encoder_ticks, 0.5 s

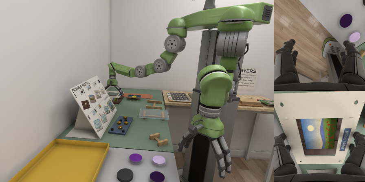R joints 61 29 29 40 139 120 -67, 351 -678 51, 0 0 -100, -82 57 0, 126, tips 18 -91 135, 18 92 135, -18 92 135, -18 -91 135. L joints 31 -27 87 53 61 -148 130, 411 392 139, 0 0 -100, 17 -98 0, 126, tips 18 74 147, 18 -74 147, -18 -74 147, -18 74 147. Torso joints 720. Base. Camera 823 708 478, -44 -86 -26, -89 45 4
2739,2377,2376,2502,3630,3418,1288,126,18,-91,135,18,92,135,-18,92,135,-18,-91,135,2397,1740,3042,2649,2737,359,3526,126,18,74,147,18,-74,147,-18,-74,147,-18,74,147,720,0,0,2048

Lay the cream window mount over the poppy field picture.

2738,2383,2349,2498,3650,3383,1303,126,18,-85,138,18,85,139,-18,83,140,-18,-84,139,2397,1740,3042,2649,2737,359,3526,126,18,74,147,18,-74,147,-18,-74,147,-18,74,147,720,0,0,2048
